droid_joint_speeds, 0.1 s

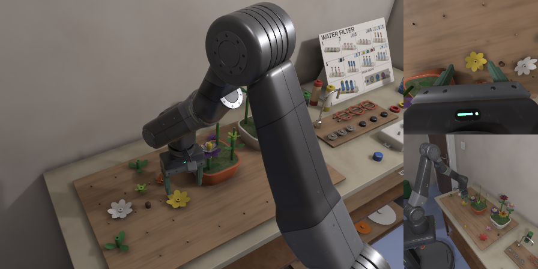R joints -36 40 92 -1 48 23, 483 222 94, 0 -1 -100, -22 97 -1, 81. Torso joints 456. Base. Camera -200 301 794, 78 -15 -60, -19 -98 0

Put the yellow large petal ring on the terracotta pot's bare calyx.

[-0.04, 0.29, -0.15, 0.05, -0.13, 0.01, 0.26, 0.000, 0.000, 0.000, 0.00]
